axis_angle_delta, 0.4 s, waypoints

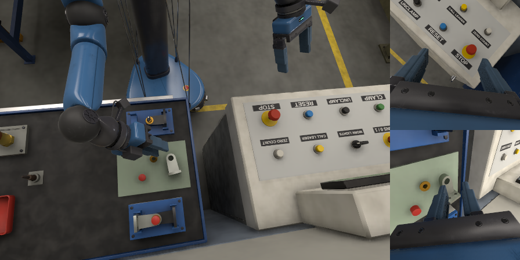R 596 -197 88, 31 58 -75, 3 78 62, 28. L 511 244 193, 61 22 -76, 34 -94 0, 94. Base. Camera 721 -206 676, -23 20 -95, 39 92 10

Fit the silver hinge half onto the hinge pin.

right position: 3.3 0.0 0.0; rotation: -0.21 -0.49 0.84 38.2
left position: 0.0 0.0 0.0
base: 0.0 0.0 0.0
